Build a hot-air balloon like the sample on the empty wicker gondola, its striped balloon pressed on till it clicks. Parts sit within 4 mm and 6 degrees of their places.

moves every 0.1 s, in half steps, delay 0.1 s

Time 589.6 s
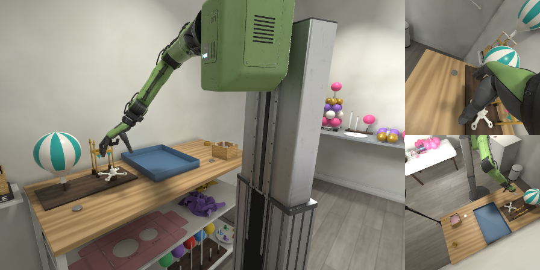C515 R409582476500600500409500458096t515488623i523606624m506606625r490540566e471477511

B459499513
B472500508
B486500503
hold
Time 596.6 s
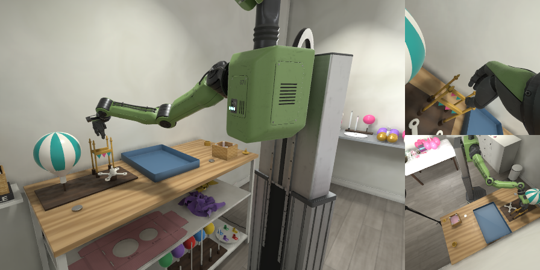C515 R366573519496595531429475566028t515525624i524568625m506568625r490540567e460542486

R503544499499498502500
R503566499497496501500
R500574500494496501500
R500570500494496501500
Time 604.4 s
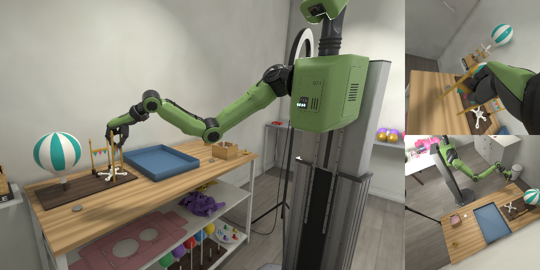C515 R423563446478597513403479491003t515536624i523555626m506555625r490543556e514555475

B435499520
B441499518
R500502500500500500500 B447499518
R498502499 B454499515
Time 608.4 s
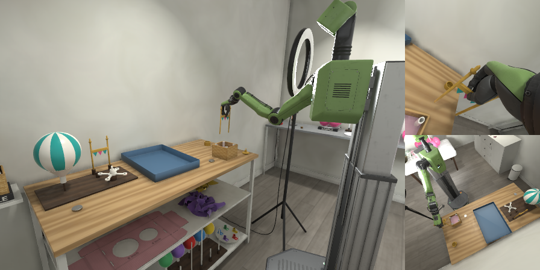C515 R541563635499597526439479576003t515537624i523554626m506555626r490543556e616555575

hold
hold
B500500503
B500500513
B500500526
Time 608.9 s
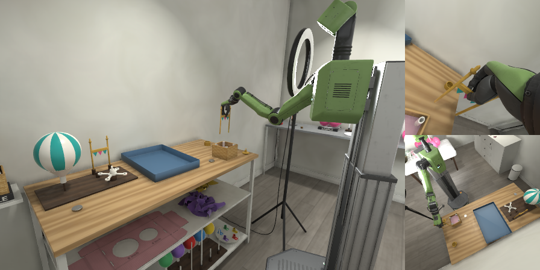C515 R541563635499597526439479576003t515537624i523554626m506555626r490543556e615555575

R497500498m500493497 B500500531
B500500521
R500498500
hold
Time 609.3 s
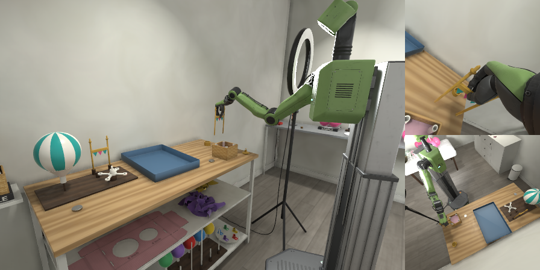C515 R529563626497597526434479572003t515536624i523554626m507555626r490543556e609555572

hold
hold
Rt502517494i499492497m499492496
hold
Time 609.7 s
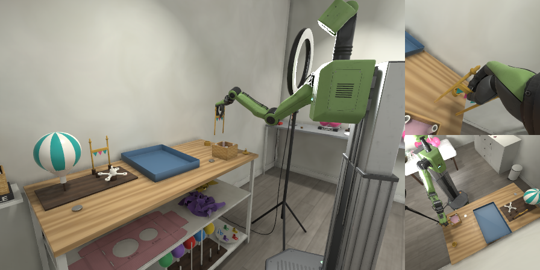C515 R530563627497597526434479572003t515536624i523554626m507555626r490543556e609555572

hold
R503508481499496497500
R503520459498492496500
R502530442498490496500
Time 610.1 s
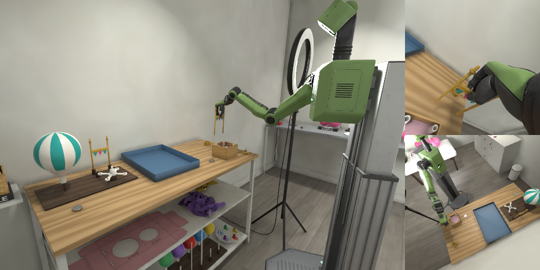C515 R530564625498597526432480571003t515536624i524554626m506555626r490543556e610557571

R504532438499488497500
R506532451501488498500
R504530469501492498500
R500518486500496500500
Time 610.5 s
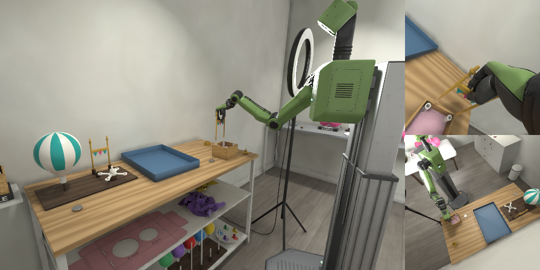C515 R531571614497597526427480565003t515536624i524554626m506555626r490543556e614563567

R497506493500498500500
hold
hold
R500500500
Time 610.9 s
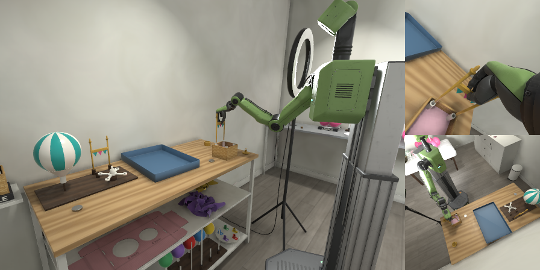C515 R531572613497597525426481564003t515536624i524554626m506555626r490543556e614564566

hold
R500504500
R500508500498502499500
R502516501
R502518501497502501500
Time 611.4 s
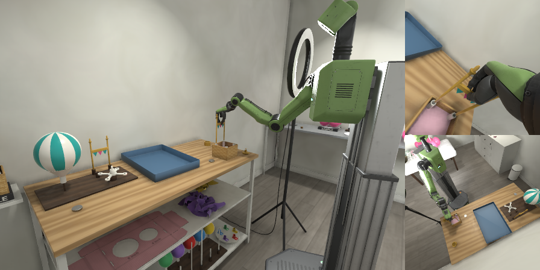C515 R531574613497597525426482565003t515536624i524554626m506555626r490543556e614564566

R501522498
R501522498
R500526500
R501530503500498500500
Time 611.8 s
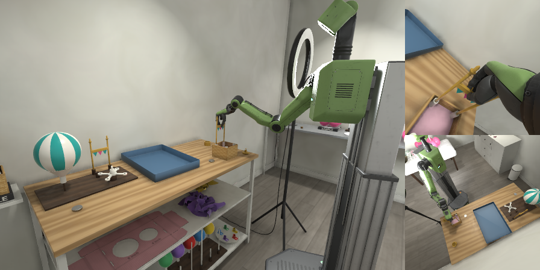C515 R531579613497597524427482565003t515536624i524554626m506555626r490543556e615565565

R502534501
R500532500
R500524500499500502500t503517494
hold
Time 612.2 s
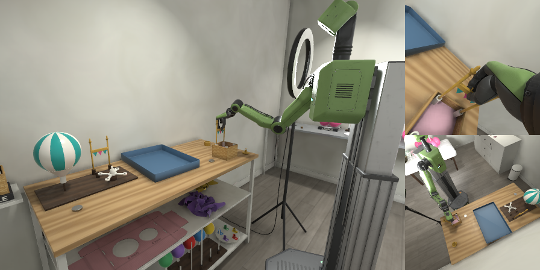C515 R531585614497597523426482565003t515536624i524554626m506555626r490543556e617567564

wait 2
Rt502513496i498494498m499494498
Rt501504499i499498499m500498499
Rt500499500i500501500m500501500
Rt500498500i500502500m500502500
Rt500497500i500503500m500503500
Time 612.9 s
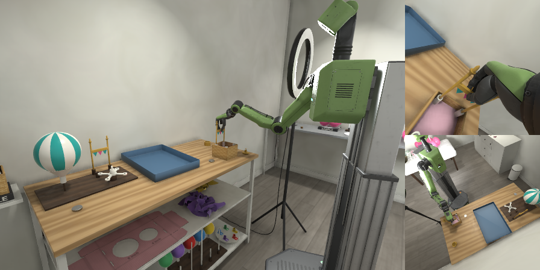C515 R531585613496597523426482565007t515534625i524556626m506556626r490543556e617567564

Rt500496500i500504500m500504500
Rt500490500i500512500m500512500r500498504
Rt500493500r500497506
Rr500498508
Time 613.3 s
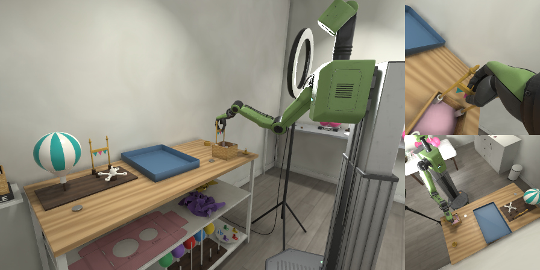C515 R532586614496597523426482565025t515526625i524566626m506566626r490541559e617567564

hold
Rr500500504
hold
hold
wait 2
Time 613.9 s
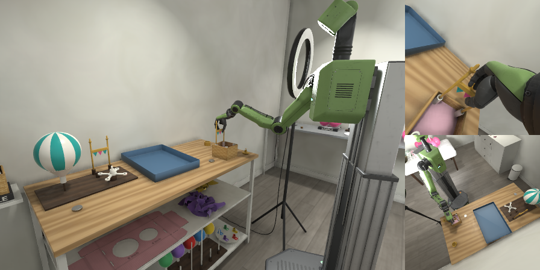C515 R532586614496597523426482565028t515525625i524569626m506569626r490540566e617567564

R500498500
R500494500
R500484500
R500474500501500498500
R498454499
R499436497500504500500
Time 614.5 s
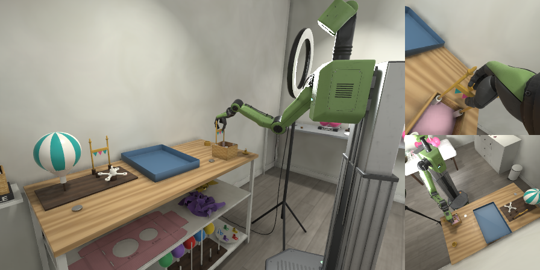C515 R532582614497597524426482565028t515525625i524569626m506569626r490540566e616565565

R504422498494512501500
R507418497487520501500
R514428497481526500500
R519444500479530499500
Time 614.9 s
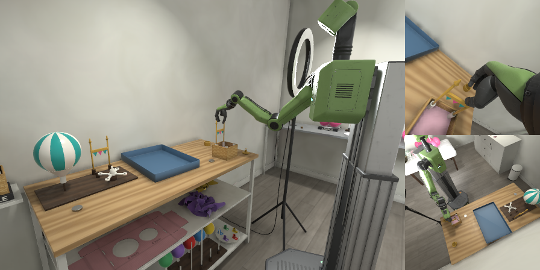C515 R532566613498598518433485573028t515525625i524569626m506569626r490540566e609559568

R526460507481532497500
R530470517481532497500
R527482520483530496500
R522488521486526496500
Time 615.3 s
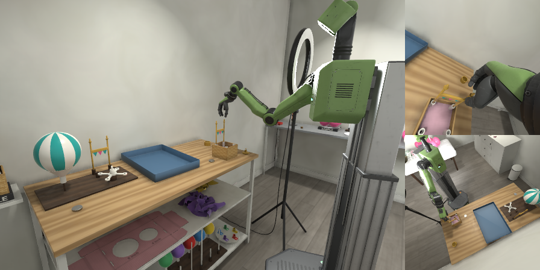C515 R538558614502600504451497587028t515525625i524569626m506569626r490540566e605553572

R516496520489518495500
R512498515492512495500
R507500507
R503498502498502499500
